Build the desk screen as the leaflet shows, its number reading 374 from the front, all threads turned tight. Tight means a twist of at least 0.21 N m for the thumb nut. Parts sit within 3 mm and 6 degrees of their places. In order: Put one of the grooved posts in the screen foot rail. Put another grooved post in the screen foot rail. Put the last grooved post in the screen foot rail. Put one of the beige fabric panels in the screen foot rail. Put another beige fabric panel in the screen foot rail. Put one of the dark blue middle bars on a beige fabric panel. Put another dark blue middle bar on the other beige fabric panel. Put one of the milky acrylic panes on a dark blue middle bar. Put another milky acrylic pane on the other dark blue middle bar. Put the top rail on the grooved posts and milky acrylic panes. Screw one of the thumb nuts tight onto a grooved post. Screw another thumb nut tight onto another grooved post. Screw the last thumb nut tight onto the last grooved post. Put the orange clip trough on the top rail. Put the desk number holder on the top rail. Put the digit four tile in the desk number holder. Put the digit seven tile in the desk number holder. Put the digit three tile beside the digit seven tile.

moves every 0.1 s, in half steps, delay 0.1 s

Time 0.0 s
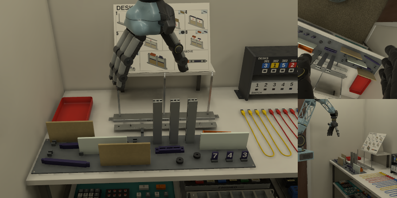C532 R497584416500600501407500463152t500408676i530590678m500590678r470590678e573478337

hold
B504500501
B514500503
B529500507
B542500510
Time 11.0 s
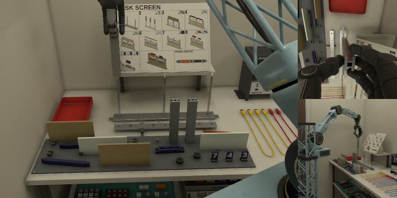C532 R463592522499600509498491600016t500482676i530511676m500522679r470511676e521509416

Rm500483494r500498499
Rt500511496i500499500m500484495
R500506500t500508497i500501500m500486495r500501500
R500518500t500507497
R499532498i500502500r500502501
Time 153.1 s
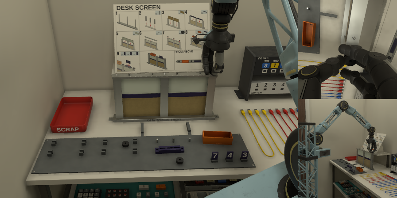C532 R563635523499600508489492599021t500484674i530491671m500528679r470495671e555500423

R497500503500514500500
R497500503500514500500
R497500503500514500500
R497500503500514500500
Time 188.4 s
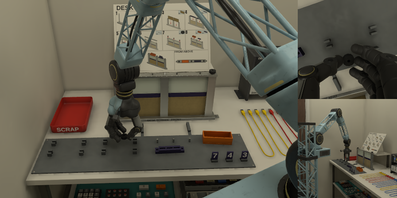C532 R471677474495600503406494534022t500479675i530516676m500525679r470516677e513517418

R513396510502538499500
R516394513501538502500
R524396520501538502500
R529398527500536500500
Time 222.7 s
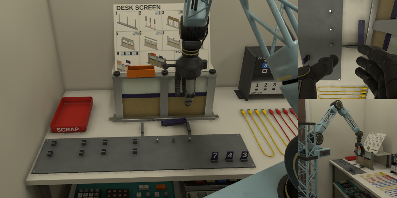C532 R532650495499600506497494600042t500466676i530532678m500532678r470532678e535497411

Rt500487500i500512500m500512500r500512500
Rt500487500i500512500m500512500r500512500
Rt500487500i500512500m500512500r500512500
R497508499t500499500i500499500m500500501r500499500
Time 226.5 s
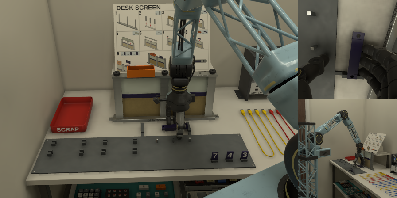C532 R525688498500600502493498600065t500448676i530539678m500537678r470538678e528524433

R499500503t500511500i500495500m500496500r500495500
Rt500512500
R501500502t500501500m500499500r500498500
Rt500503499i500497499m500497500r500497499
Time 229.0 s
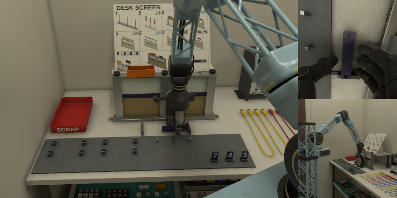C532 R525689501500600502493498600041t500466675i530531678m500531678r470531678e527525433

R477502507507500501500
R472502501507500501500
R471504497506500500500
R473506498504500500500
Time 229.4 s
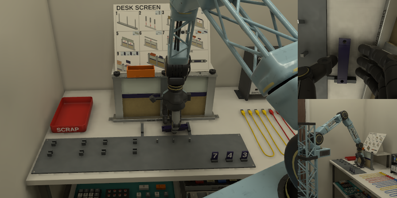C532 R520689503499600506493494600041t500466675i530531678m500531678r470531678e525525433

R478506498
R485504500
R493504499502500499500
hold
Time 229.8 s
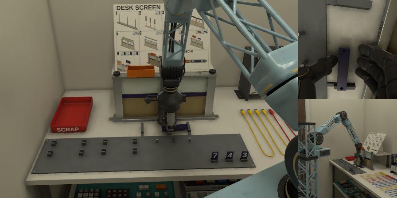C532 R515690502499600507493492599041t500467675i530531678m500531678r470531678e522526431

R500504500t500499501
hold
R499504498500502500500
R495502493500506500500
R494500492500508500500
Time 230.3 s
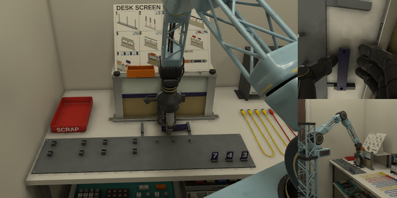C532 R515690502500600508494492600041t500467676i530531678m500531678r470531678e521526431

Rt500498501
hold
hold
R500500500t500501500m500497501
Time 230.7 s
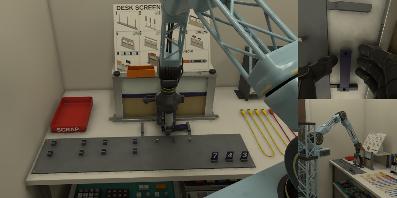C532 R515689501500600508497492600042t500466676i530531678m500531678r470531678e520526430

Rt500507500
hold
Rm500497501
Rt500506499m500497501
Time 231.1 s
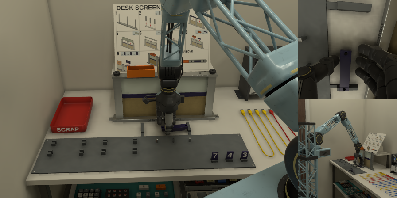C532 R515690501500600508497492600033t500472676i530531678m500529679r470531678e520526430

Rt500505499
Rt500502500m500496500
Rt500499500m500495499
hold
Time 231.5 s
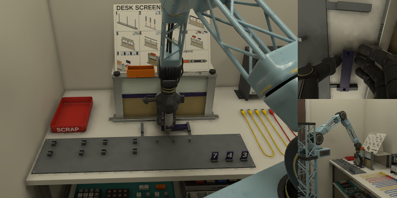C532 R515690501500600508497492600026t500475676i530531678m500525680r470531678e520526430

Rm500495499
Rm500496500
Rm500496500
Rm500496500
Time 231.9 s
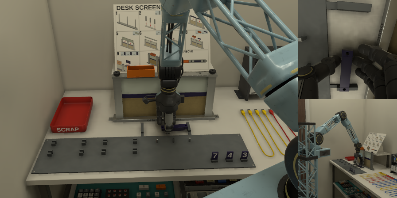C532 R515690501500600508497492600023t500474676i530531678m500520679r470531678e520526430

R500498500m500495499
R503488501m500495499
R506474500m500495499
R511462500e504474483
R514456498e508470482
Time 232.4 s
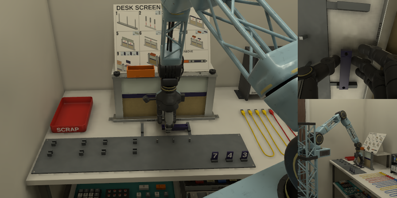C532 R515687501500600508497492600021t500473676i530531678m500517679r470531678e521524429

R522452500e514466481
R532446500t500502500e523460482
R541446494500500504500e541454485
R546446490499500509500e561450490
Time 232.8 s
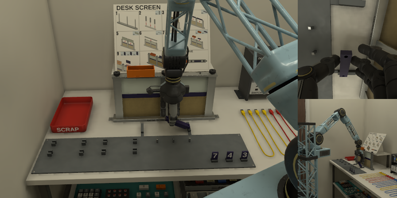C532 R520677501500600508497492600021t500472676i530531678m500517679r470531678e524517425

R552454480497500519500e586448494
R556458474498500527500e606450499
R556468468499500533500e616456502
R553472465499500533500e614464502
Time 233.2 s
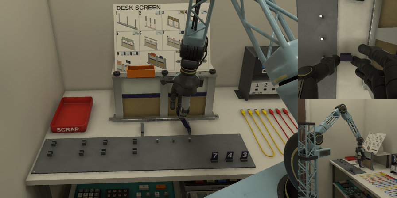C532 R530667497488599507498492600021t500472676i530531678m500517679r470531678e540506424

R551482461498500536500e608476505
R551490457498500538500e603488509
R552498452499500539500e594500513
R550504449497500540500e581512518
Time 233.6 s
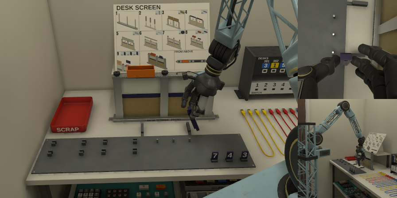C532 R540663489465593507499492600021t500472676i530531678m500517679r470531678e562500424

R548510450497500540500e582524526
R544518454499500539500e594536534
R538522462498500538500e596546538
R526526478500500530500e578552537
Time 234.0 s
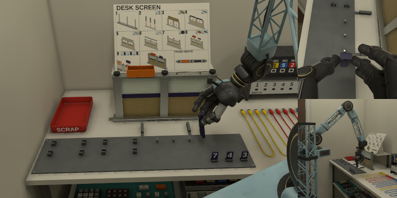C532 R550665479441581506501493600021t500472676i530531678m500517679r470531678e580504428

R513526490500500522500
R505516496498500512500
hold
hold
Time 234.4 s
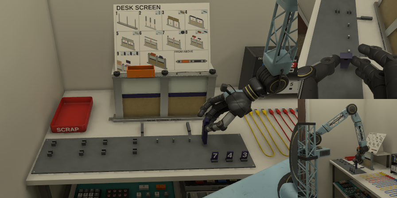C532 R553669476429570506502494600021t500472676i530531678m500517679r470531678e592512434

hold
R500508500
R500514500
R504514500
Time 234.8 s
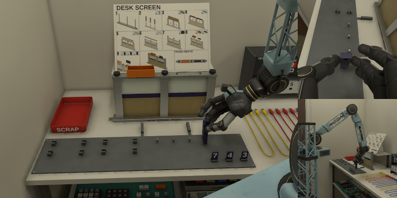C532 R554669476429570506502494600021t500472676i530531678m500517679r470531678e592513435

R511510500502500499500
R520506500502500490500
R524502501500500480500
R526502500499500472500
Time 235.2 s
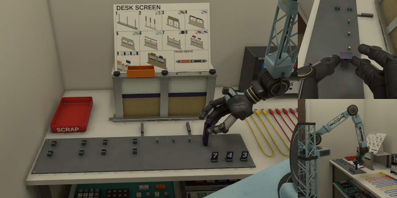C532 R556672476430572506502493600021t500472676i530531678m500517679r470531678e592514435

R530504500501500465500
R532508500500500463500
R530512500502500462500
R529516501501500461500
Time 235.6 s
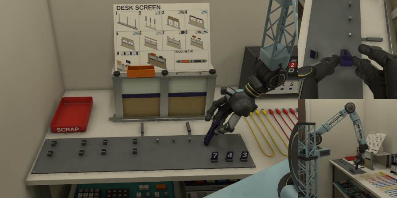C532 R563673476448585506501493600021t500472676i530531678m500517679r470531678e583507431

R529518501501500461500
R524522501499500461500
R522526500499500461500
R518528501502500462500
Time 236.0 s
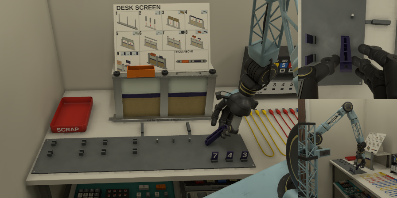C532 R569677476471596507499492600021t500472676i530531678m500517679r470531678e570505430

R515530500502500464500
R513530501501500471500
R509528501500500478500
R507524501499500487500
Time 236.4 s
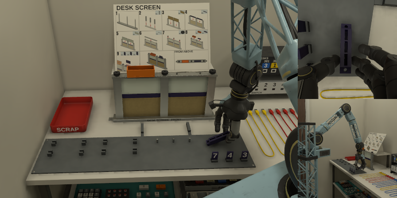C532 R573683477494600508497492600021t500472676i530531678m500517679r470531678e554509431

R506520500500500494500
R506518500501500497500
R504514500e501510508
R502508499e498508505
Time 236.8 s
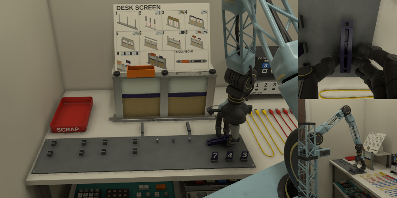C532 R574688477500600507497493600021t500472676i530531678m500517679r470531678e550513433

Re499504503
hold
R500502500
Rt500501500m500498499
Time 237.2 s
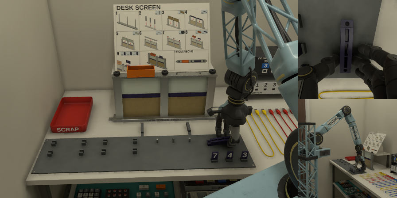C532 R574689477500600508497492600020t500473676i530531678m500517679r470531678e549514433

Rm500499500
Rt500499500m500501500
Ri500501500r500501500
Rt500498500i500502500m500501500r500502500
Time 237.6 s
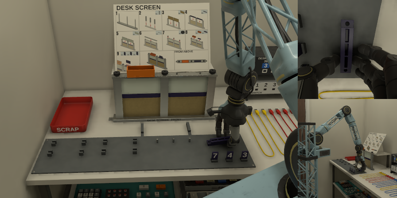C532 R574689477500600508497492600022t500473676i530531678m500518680r470531678e549514433

Rm500501500
Rt500497500i500502500m500502499r500502500
Rt500496500i500501500r500501500
Ri500499500m500501500r500499500
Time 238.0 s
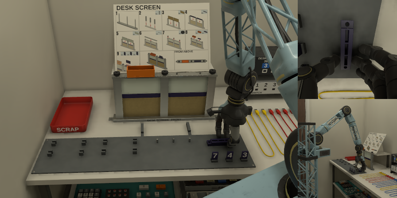C532 R574689477500600508497492600024t500471676i530534678m500520679r470533678e549514434

R497500497t500496501i500498500r500498500
R489500494i500497500r500497500
R478500494498500501500t500497501i500497500r500497500
R471502497i500497500r500497500
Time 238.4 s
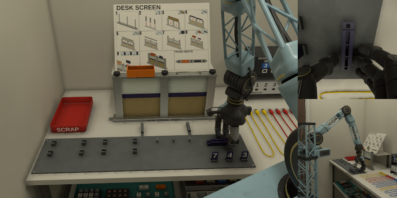C532 R572689476500600507497493600028t500469676i530531678m500520680r470531678e548513433

R471502499i500497500r500497500
R474502500500502500500
R485502500
hold
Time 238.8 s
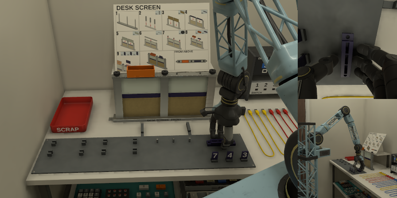C532 R567689476500600506498494600028t500468676i530528678m500520680r470528678e544514432

R497502499500500500500
Rt500499500
Rt500500501
R500500500t500502499i500499500m500497498r500499500
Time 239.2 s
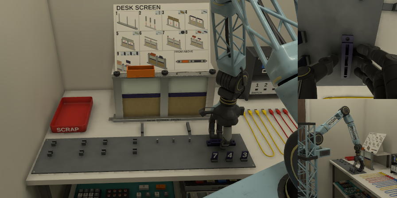C532 R567689476500600506498494600028t500468676i530528678m500520680r470528678e542514432

R502500499t500506499i500495500r500495500
R501500497t500510499i500492500m500498499r500492500
Rt500502500i500501500m500499500r500501500
Rt500503499i500500499m500496499r500500499
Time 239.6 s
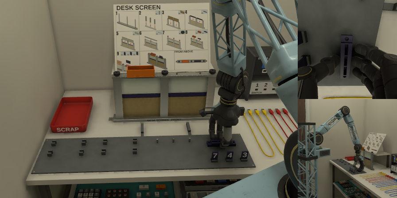C532 R567689475500600506498494600021t500474676i530523678m500518678r470523678e543514432

Rt500505498i500499499m500492498r500500499
Rt500510496i500495498m500491497r500496498
Ri500496499r500496499
Rt500510497i500496499m500491497r500496499
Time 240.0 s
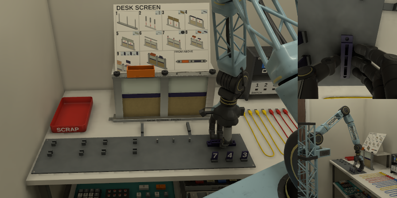C532 R567689475500600506498494600019t500475675i530522677m500517678r470522676e543514432

Rt500508498i500498500r500498500
Rm500490497
Rt500508498i500498500m500489497r500499501
Rr500498500
hold
Rt500509497i500498500m500488496
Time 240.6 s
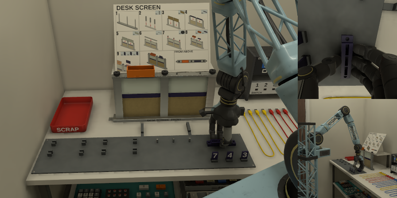C532 R567689475500600506498494600019t500476675i530520677m500518679r470520677e543514432

R500498500
R500486500
R498472501
R493454505
R489438511
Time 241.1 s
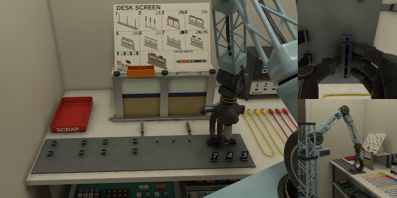C532 R567686475500600506498494600019t500476675i530519677m500518679r470520677e542512430

R478426524
R467418540
R459418552e441482451
R458418556e447488455
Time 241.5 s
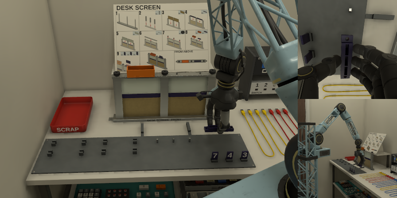C532 R563671480499600507498493600019t500476675i530519677m500518679r470520677e534505420

R457418559
R461418562
R462420564i500498499m500487495
R462422566
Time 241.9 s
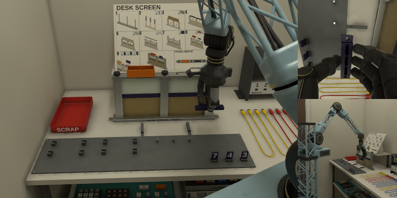C532 R554653492500600506498494600019t500476675i530519677m500518679r470520677e525503412

R461424568e479504491
R462426570
R464436574
R467446577500502500500
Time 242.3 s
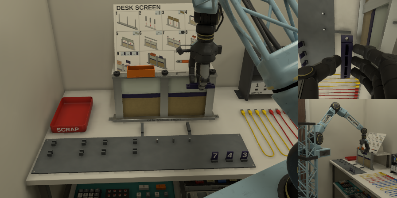C532 R546637506500600506498494600018t500476675i530519677m500518679r470520677e521503410

R471466571
R473482561
R480498545
R487502531e494522518
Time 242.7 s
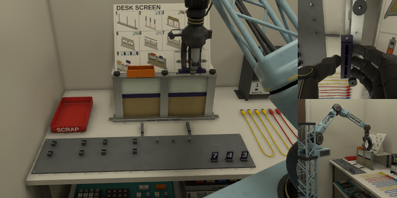C532 R539629520500600506498494600018t500476675i530519677m500518679r470520677e520508415

R495504515e495512509
Re498502501
hold
hold
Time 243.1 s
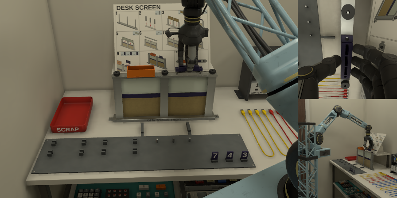C532 R537629524500600506499494600018t500476675i530519677m500518679r470520677e519511417

R498502501509500501500
R500504500513500501500
R501502497511500500500
hold
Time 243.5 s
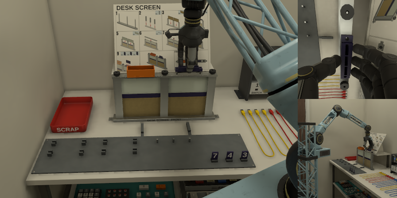C532 R537630524499599512499488599018t500476675i530519677m500518679r470520677e519509415

hold
hold
hold
R500502500
R500506500502498499500
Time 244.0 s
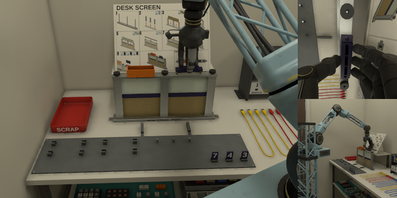C532 R537630525500599513499487599018t500476675i530519677m500518679r470520677e519509415

R500508500
R500508500
R500510500
R500510500
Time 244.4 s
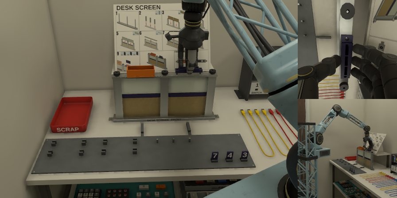C532 R537631525500599514498486599018t500476675i530519677m500518679r470520677e519509415

R500510500
R502508499
hold
Rt500509498i500498499m500486495r500499500
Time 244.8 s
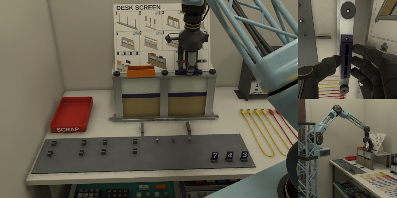C532 R538634525500599513498487599018t500476675i530519677m500517679r470519677e519510416

R500500500
hold
Rt500507498m500490496
Rt500502499i500499500m500497499r500499500
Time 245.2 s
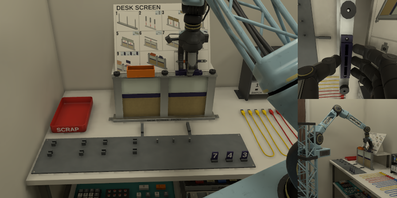C532 R538634525500599514498486599018t500475676i530519676m500517679r470519677e519510416

R500502500t500500499i500501500m500501500r500501500
Rt500499500
Rt500499500i500502500m500501500r500502500
Rt500499500m500501500r500502500
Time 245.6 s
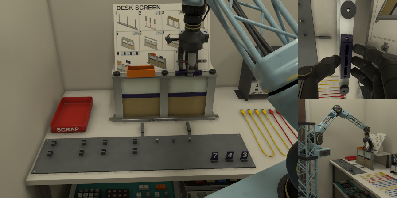C532 R538634525500599514498486599022t500474676i530520676m500519679r470521677e519510416

Rt500497500i500503500m500503500r500504500
R499498498t500492500i500507500m500508499r500508500
Rt500491500i500510501m500513499r500510501
R500498500t500493500i500509501
Rt500497500i500506501m500507500r500505501
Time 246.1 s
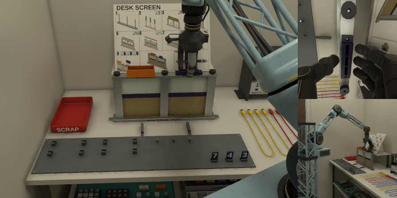C532 R537634524500599514498486599034t500468676i530526677m500526678r470527677e519510416

hold
hold
R500480500t500501500i500499501m500498500r500499500
R501464497t500505500i500497501m500496500r500496500
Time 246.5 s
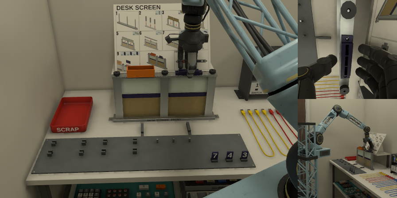C532 R537634524500599513498487599044t500465676i530532678m500532678r470532678e519509415

R505460487t500503500i500499500m500498500r500499500
R512472471t500501500i500499500m500499500
R522488448498502501500t500502500i500498500m500498500r500499500e503468466
R530506427t500504499i500497499r500498499
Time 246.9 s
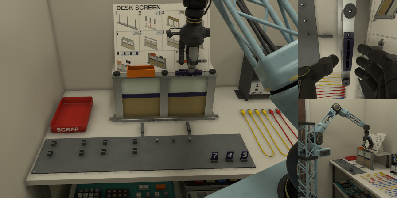C532 R539627521500599514498486599038t500468676i530530678m500530678r470530678e521504410

R537522411t500501500i500499500r500499500
R540534403t500502500i500499500r500499500
R541544401t500505499i500497500m500497499r500497500e517468467
R540552403497500499500t500499500i500500501m500499500r500501500
